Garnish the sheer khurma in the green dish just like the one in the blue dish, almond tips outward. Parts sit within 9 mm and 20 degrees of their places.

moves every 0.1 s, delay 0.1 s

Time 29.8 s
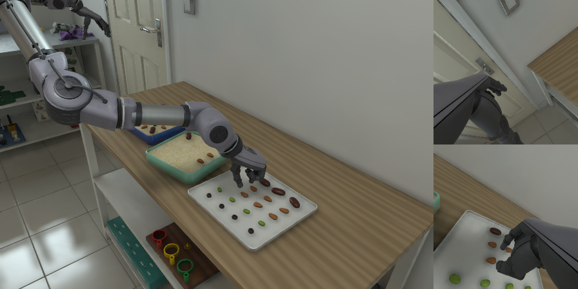C530 R524634439500600500594500535011t515528625i522565626m505543574r489540566l473538559e424565421 L361586663500600500420500441096t515512623i526395624m505394625r484394622l460398603e263537623

R500500500500500500500
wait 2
R500515501
R500528503500499500500
R499528504
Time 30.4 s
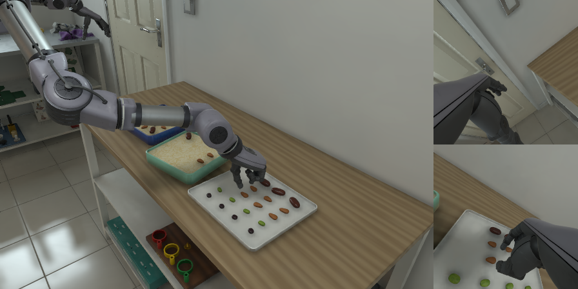C530 R525636439500600500594500535011t515528625i522565626m505543574r489540566l473538559e424566422 L362586663500600500420500441096t515512623i526395624m505394625r484394622l460398603e263537623

R500516502t500503500i500498500
R500507499t500506500i500495500
R500503500t500506500i500495500
R500501500t500506500i500494500
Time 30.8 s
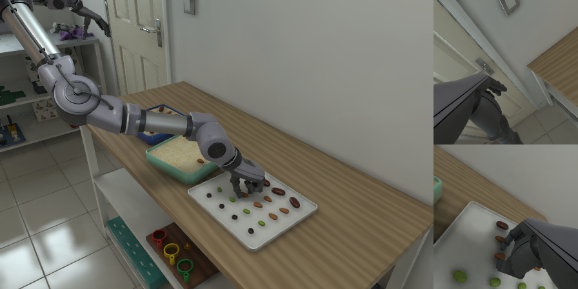C530 R524644440500600500594500535008t515530625i522563626m505543574r489540566l473538559e425569428 L361586663500600500420500441096t515512623i526395624m505394625r484394622l460398603e263537623

Rt500506500i500494500
Rt500506500i500494500
Rt500504499i500497499
Ri500497498m500500499r500500499l500500499
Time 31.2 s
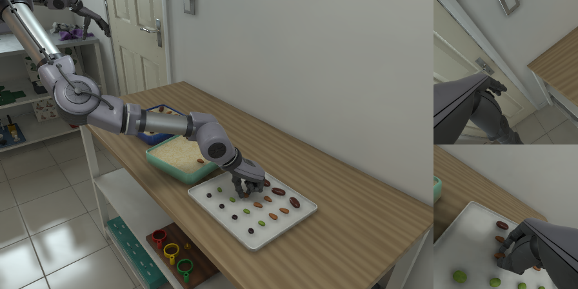C530 R525644440500600500594500535001t515534626i521557627m505543574r489540566l473538559e425569428 L362586663500600500420500441096t515512623i526395624m505394625r484394622l460398603e263537623

R499502500t501504498m500500498r500500498l500500498
R499501500
R499494500m500500498r500500498
R498485501
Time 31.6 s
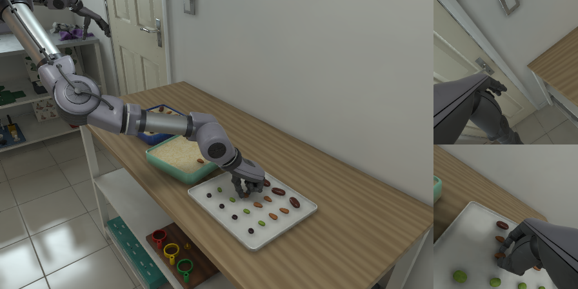C530 R524644440500600500594500535001t515535625i521557626m505543572r489540564l473538558e425569428 L362586663500600500420500441096t515512623i526395624m505394625r484394622l460398603e263537623

R493473506500499500500
R485468514500498500500
R474470525500497500500
R465478532
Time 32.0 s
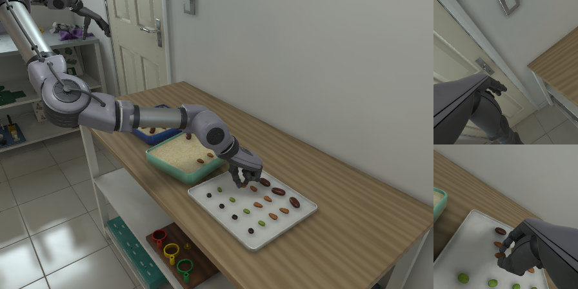C530 R521635442501600500593500536001t515535625i521558626m505543571r489540563l473537557e421566419 L362586663500600500420500441096t515512623i526395624m505394625r484394622l460398603e263537623

R460487536501497501500
R460494538501497501500
R460498539501497501500
R458500540501497500500
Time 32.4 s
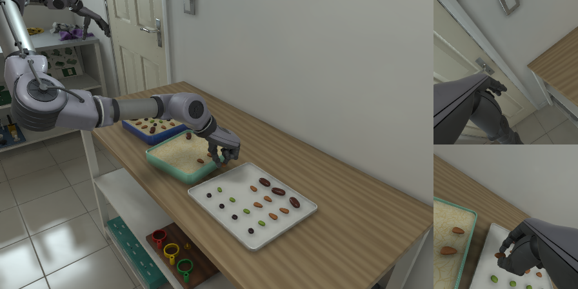C530 R506628457500600500592500540001t515535625i521558626m505543571r489540563l473537557e413563410 L361586663500600500420500441096t515512623i526395624m505394625r484394622l460398603e263537623

R458500538500497500500
R459501538500497500500
R459501539500497501500
R458501539500497501500
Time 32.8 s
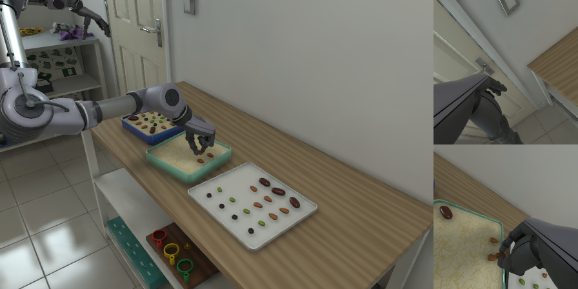C530 R489628473501600500590499544001t515535625i521558626m505543571r489540563l473537557e401572414 L361586663500600500420500441096t515512623i526395624m505394625r484394622l460398603e263537623

R459502538501497500500
R461504537501497500500
R466507532500498501500
R473509526500498501500
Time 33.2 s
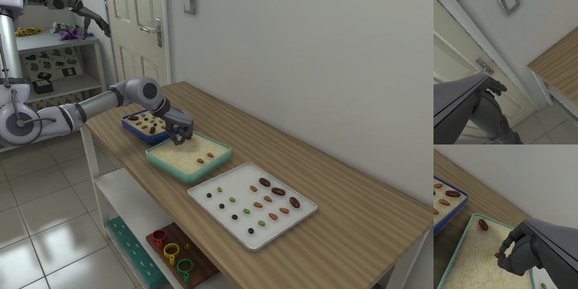C530 R472629489501600500588499547001t515535625i521558626m505543571r489540563l473537557e385586428 L361586663500600500420500441096t515512623i526395624m505394625r484394622l460398603e263537623

R484507515
hold
hold
hold
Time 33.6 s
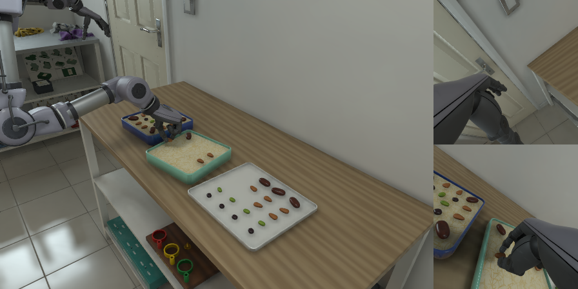C530 R465631496500600500587500549001t515535625i521558626m505543571r489540563l473537557e376591439 L361586663500600500420500441096t515512623i526395624m505394625r484394622l460398603e263537623

R501506500
R502512500
R501513500
R500511499t501502499i500497499
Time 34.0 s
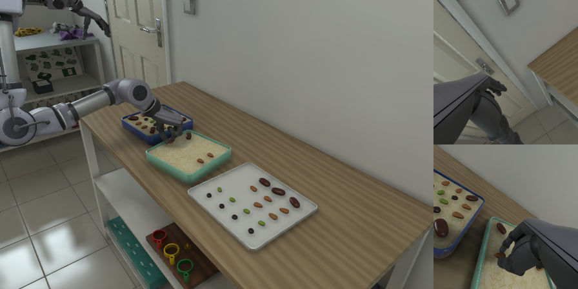C530 R466633496500600500587500549001t515535625i521558626m505543571r489540563l473537557e376591440 L361586663500600500420500441096t515512623i526395624m505394625r484394622l460398603e263537623

R500506500t500501500i500499500
R500503500t500499500i500501500
hold
Rt500499500i500501500
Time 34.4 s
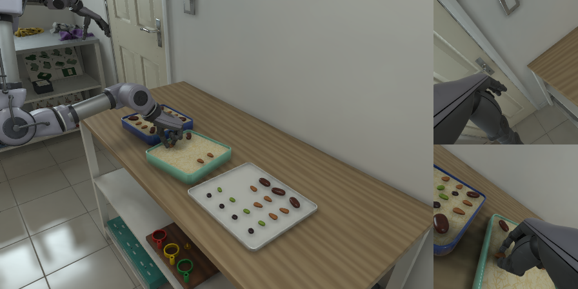C530 R466637496500600500587500549002t515534625i521558626m505543571r489540563l473537557e376591440 L361586663500600500420500441096t515512623i526395624m505394625r484394622l460398603e263537623

Rt500499500i500501500
R500500500t500497500i500503500
Rt500496500i500505500m500500501r500500501l500500501
Ri500504500m500500502r500500502
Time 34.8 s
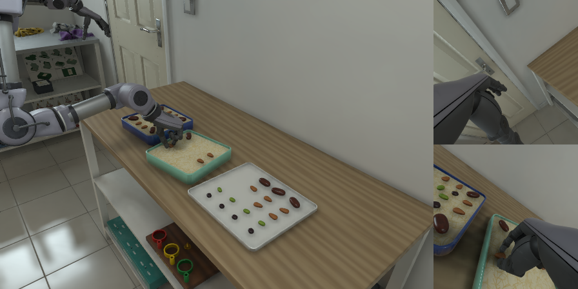C530 R466637496500600500587500549004t515532625i522560626m505543571r489540563l473537557e376591440 L361586663500600500420500441096t515512623i526395624m505394625r484394622l460398603e263537623

Rm500500502r500500502l500500502
Rm500500502r500500502
hold
R500495500
R501488500
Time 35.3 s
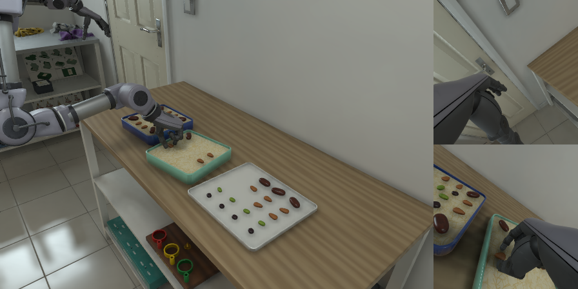C530 R466637496500600500587500549009t515529625i522564626m505543574r489540566l473537559e376591440 L361586663500600500420500441096t515512623i526395624m505394625r484394622l460398603e263537623

R510483493500502500500t500498500i500501500
R522481484500503500500
R534484474500504500500t500499500
R541491469500505500500
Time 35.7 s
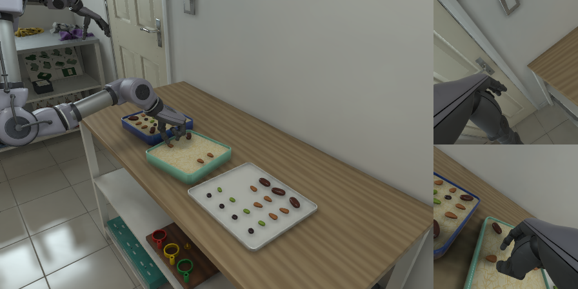C530 R469631493500600500588500547011t515528625i522565626m505543574r489540566l473537559e381589435 L361586663500600500420500441096t515512623i526395624m505394625r484394622l460398603e263537623

R543496468500506500500
R544498468500506500500
R545499467500505500500
R545500466500505499500
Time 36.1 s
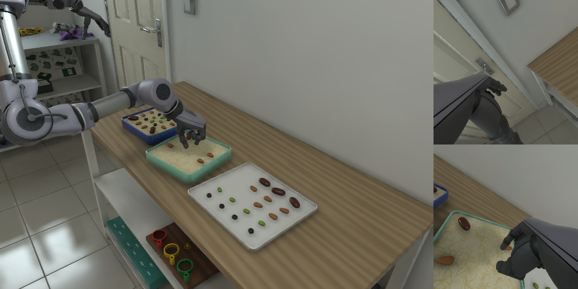C530 R487628480499600500592500540011t515528625i522565626m505543574r489540566l473538559e398579422 L361586663500600500420500441096t515512623i526395624m505394625r484394622l460398603e263537623

R544500467499505499500
R543500468499506500500
R544500468500506500500
R544501467500506499500
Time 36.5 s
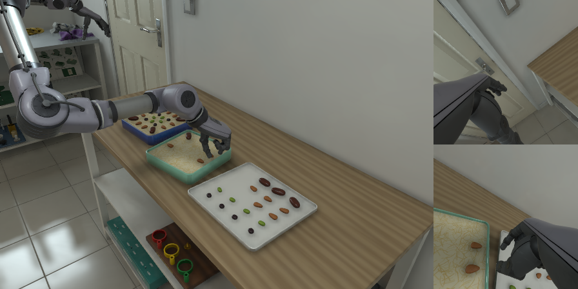C530 R505628466499600500594501533011t515528625i522565626m505543574r489540566l473538559e411572419 L361586663500600500420500441096t515512623i526395624m505394625r484394622l460398603e263537623

R543504468500505499500
R542507469499505499500
R537511473499505499500
R529515479499504500500
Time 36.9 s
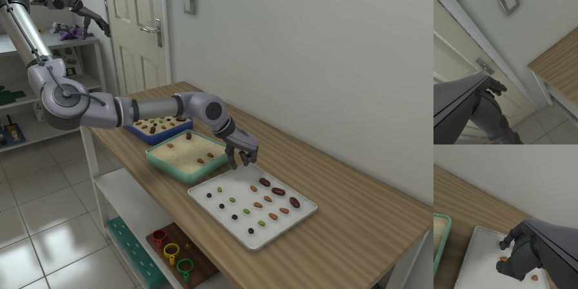C530 R523629452500600501597500526011t515528625i522565626m505543574r489540566l473538559e422569424 L361586663500600500420500441096t515512623i526395624m505394625r484394622l460398603e263537623

R517514488
hold
R500503500
hold
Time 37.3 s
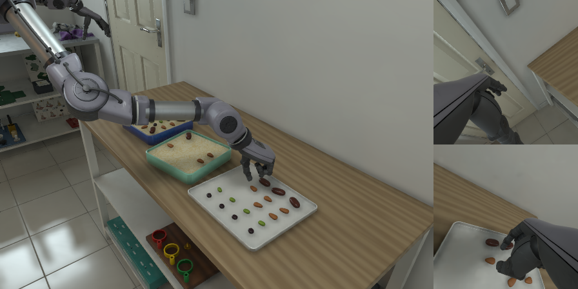C530 R532634446499600500598500522011t515528625i522565626m505543574r489540566l473538559e429569433 L362586663500600500420500441096t515512623i526395624m505394625r484394622l460398603e263537623

hold
hold
R499516502
R499529504
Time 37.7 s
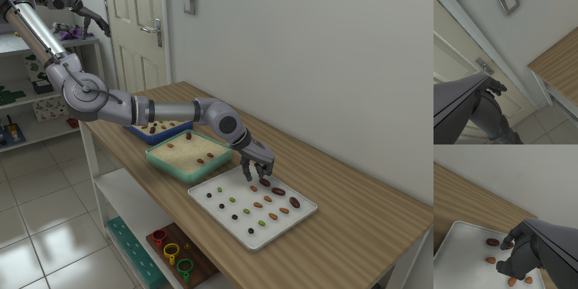C530 R532634446500600500598500522011t515528625i522565626m505543574r489540566l473538559e429569433 L361586663500600500420500441096t515512623i526395624m505394625r484394622l460398603e263537623

R499528504500499500500
R500516501t501503500i500498500
R501507499t500506500i499494500
R500503500t500506500
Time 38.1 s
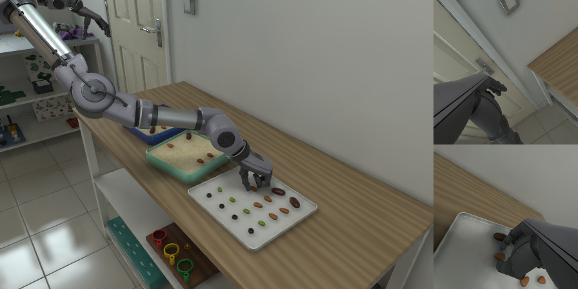C530 R531644447500600500597500523009t515529625i522564626m505543574r489540566l473538559e431571440 L362586663500600500420500441096t515512623i526395624m505394625r484394622l460398603e263537623

Rt500505500i499494500
Rt500505500i499494500
Rt500505500i499493500
Rt501503499i500496498
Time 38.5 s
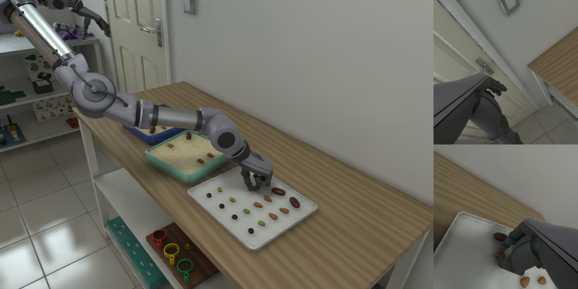C530 R532644447500600500597500523001t515535625i521558627m505543574r489540566l473538559e431571440 L362586663500600500420500441096t515512623i526395624m505394625r484394622l460398603e263537623

Rm500500499r500500499l500500499
R499502499m500500498r500500498l500500498
R499500500m500500497
R499494500
